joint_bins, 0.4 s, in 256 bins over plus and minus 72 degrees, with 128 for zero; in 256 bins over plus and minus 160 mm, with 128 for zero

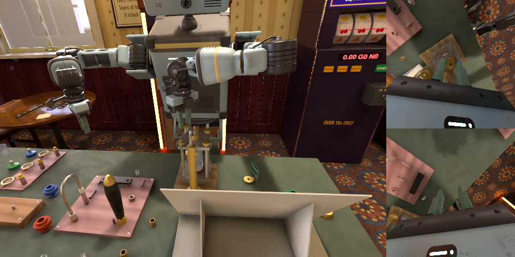R joints 139 88 -123 126 -92 86 79, 346 -418 961, 0 0 -100, -65 -76 0, 34. L joints 118 14 -96 116 95 -83 146, 343 1 987, 0 0 -100, -71 71 1, 24. Torso joints 454. Base. Camera 1042 137 1346, -87 -13 -47, -12 99 -5

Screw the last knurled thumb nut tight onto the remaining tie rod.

128 128 128 128 128 128 128 79 127 128 127 128 126 129 128 3 128 128 128 128
